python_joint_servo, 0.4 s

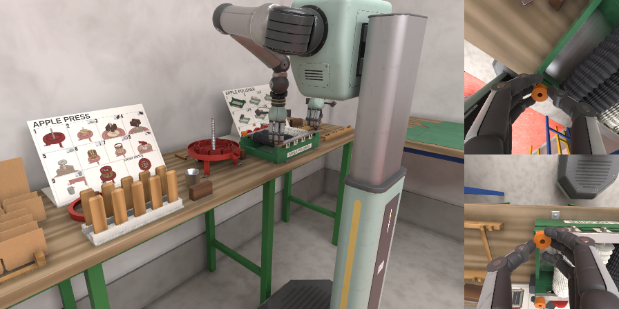R joints 100 83 -123 126 -71 -12 35, 340 -406 111, -1 0 -100, -11 99 0, 22, tips 0 -18 144, 23 13 144, 0 21 147, -23 6 142. L joints 102 -12 -120 106 -56 2 -31, 340 -93 108, 0 1 -100, 54 -84 -1, 21, tips 0 17 144, 23 -8 143, 0 -21 147, -23 -16 145. Torso joints 831. Base. Camera -424 929 499, 67 -66 -34, -70 -71 -1
right.servo_j([1.744, 1.452, -2.139, 2.203, -1.240, -0.218, 0.603])
right.gripper.move(0.022)
right.move_thumb(0.000, -0.018, 0.144)
right.move_index(0.023, 0.013, 0.144)
right.move_middle(0.000, 0.021, 0.147)
right.move_ring(-0.023, 0.006, 0.142)
left.servo_j([1.776, -0.216, -2.098, 1.855, -0.977, 0.039, -0.537])
left.gripper.move(0.021)
left.move_thumb(0.000, 0.017, 0.144)
left.move_index(0.023, -0.008, 0.143)
left.move_middle(0.000, -0.021, 0.147)
left.move_ring(-0.023, -0.016, 0.145)
torso.move(0.831)
base.move(0.000, 0.000, 0.000)

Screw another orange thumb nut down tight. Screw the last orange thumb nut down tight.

right.servo_j([1.738, 1.451, -2.128, 2.212, -1.248, -0.216, 0.905])
right.gripper.move(0.007)
right.move_thumb(0.000, 0.002, 0.135)
right.move_index(0.023, 0.006, 0.142)
right.move_middle(0.000, 0.004, 0.141)
right.move_ring(-0.023, 0.005, 0.142)
left.servo_j([1.797, -0.226, -2.106, 1.874, -0.955, 0.041, -0.814])
left.gripper.move(0.006)
left.move_thumb(0.000, -0.003, 0.134)
left.move_index(0.023, -0.007, 0.142)
left.move_middle(0.000, -0.006, 0.142)
left.move_ring(-0.023, -0.009, 0.142)
torso.move(0.830)
